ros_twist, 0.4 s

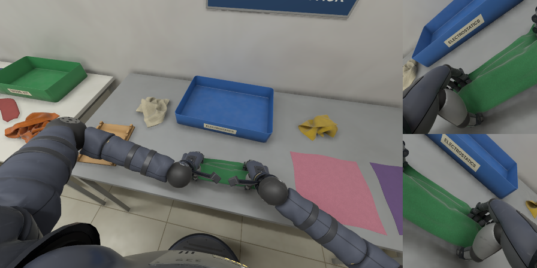R 413 -118 16, 4 7 -100, 100 3 5, 62, tips 15 8 124, 21 86 126, 4 86 125, -12 83 122, -28 84 109. L 414 77 16, 4 -7 -100, -100 3 -4, 62, tips 15 -8 124, 21 -85 125, 4 -85 125, -13 -82 122, -28 -84 109. Base. Head 10 52. Camera 121 13 642, 61 11 -79, 17 -98 0

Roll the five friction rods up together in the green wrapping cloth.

right_twist: {linear: {x: 0.007, y: 0.001, z: 0.000}, angular: {x: 0.00, y: 0.00, z: 0.00}}
right_gripper: {position: 0.048}
right_thumb: {thumb_x: -0.002, thumb_y: 0.002, thumb_z: 0.000}
right_index: {index_x: 0.001, index_y: -0.002, index_z: 0.000}
right_middle: {middle_x: 0.002, middle_y: -0.003, middle_z: 0.000}
right_ring: {ring_x: 0.000, ring_y: 0.000, ring_z: 0.000}
right_little: {little_x: 0.000, little_y: -0.005, little_z: 0.000}
left_twist: {linear: {x: 0.006, y: -0.001, z: 0.003}, angular: {x: 0.00, y: 0.00, z: 0.00}}
left_gripper: {position: 0.047}
left_thumb: {thumb_x: 0.002, thumb_y: -0.004, thumb_z: -0.002}
left_index: {index_x: 0.000, index_y: 0.004, index_z: 0.002}
left_middle: {middle_x: 0.000, middle_y: 0.005, middle_z: 0.002}
left_ring: {ring_x: 0.000, ring_y: 0.005, ring_z: 0.000}
left_little: {little_x: 0.000, little_y: 0.006, little_z: 0.000}
cmd_vel: {linear: {x: 0.000, y: 0.000}, angular: {z: 0.000}}
head: {pan: 0.00, tilt: 0.00}
